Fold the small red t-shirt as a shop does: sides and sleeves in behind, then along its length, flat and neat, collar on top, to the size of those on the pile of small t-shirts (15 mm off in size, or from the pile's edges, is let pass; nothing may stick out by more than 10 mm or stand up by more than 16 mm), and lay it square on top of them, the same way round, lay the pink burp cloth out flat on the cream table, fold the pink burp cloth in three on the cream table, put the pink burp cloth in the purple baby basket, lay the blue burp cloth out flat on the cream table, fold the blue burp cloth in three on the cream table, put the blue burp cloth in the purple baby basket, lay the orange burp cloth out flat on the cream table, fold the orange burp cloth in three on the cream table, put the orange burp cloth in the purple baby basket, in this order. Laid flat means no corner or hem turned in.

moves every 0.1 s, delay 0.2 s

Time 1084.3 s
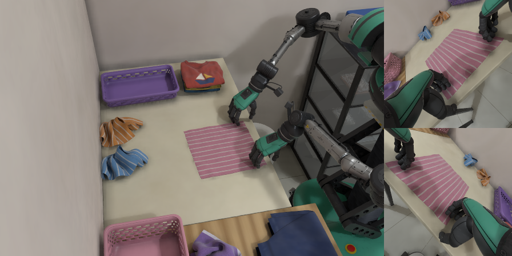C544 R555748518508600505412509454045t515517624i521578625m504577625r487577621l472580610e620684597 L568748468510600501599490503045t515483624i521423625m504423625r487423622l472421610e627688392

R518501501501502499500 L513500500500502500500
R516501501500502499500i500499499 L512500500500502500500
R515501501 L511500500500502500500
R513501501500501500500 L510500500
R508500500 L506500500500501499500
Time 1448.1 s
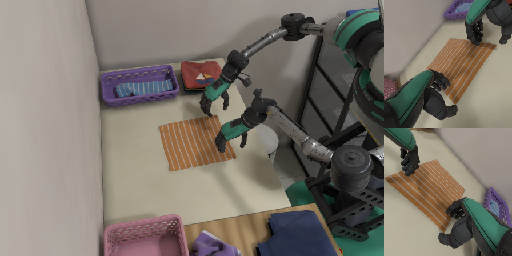C544 R526740522510599505410511458050t515515624i521579625m504580625r487580621l473582609e603686591 L538740477511599499599489490050t515485624i522421625m504421625r487420622l473418609e604682403

R488499498 L488499498500501501500 B487500500
R488499498 L488499499e497496505 B488500500
R489500498 L489500498 B489500500
R490500499 L490500498 B490500500
R492500498 L491500498 B491500501
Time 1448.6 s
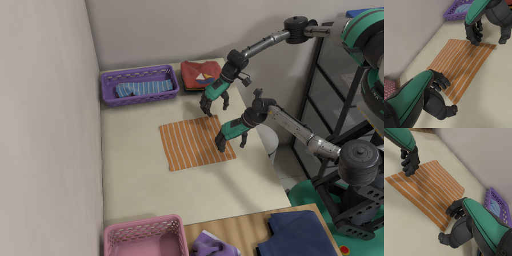C544 R526740522510599504410511458050t515515624i521579625m504580625r487580621l473582609e606688588 L538740477510599499599490489050t515485624i522421625m504421625r487420622l473418609e610681408

R493500499 L493500499 B492500501
R494500499 L494500499 B494500500
R495500499 L495500499 B495500500
R496500499 L496500499 B496500500
R498500500500501500500
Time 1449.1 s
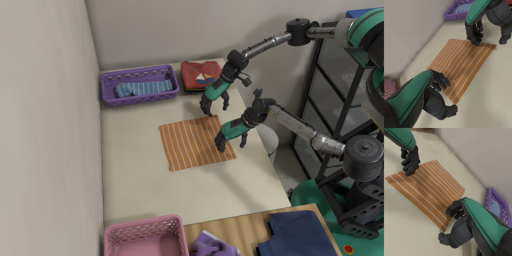C544 R526740522510599504410511458050t515515624i521579625m504580625r487580621l473582609e608689586 L538740477510599499599490489050t515485624i522421625m504421625r487420622l473418609e613681411

R500499500
hold
L499500500
hold
hold
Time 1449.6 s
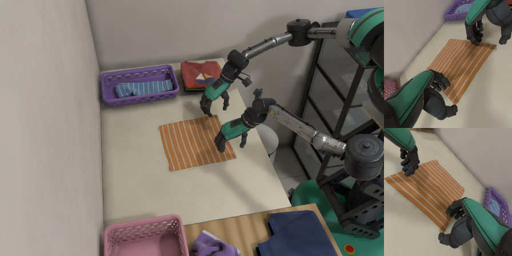C544 R526740522510599504409511459050t515515624i521579625m504580625r487580621l473582609e609689585 L537740477510599499599490489050t515485624i522421625m504421625r487420622l473418609e614681411

R500502501 L501502500500499500500
R500505501 L501505499500498500500
R499507502 L501508499500498500500
R499508502 L501508499500498500500
R499508502 L501509499500497500500
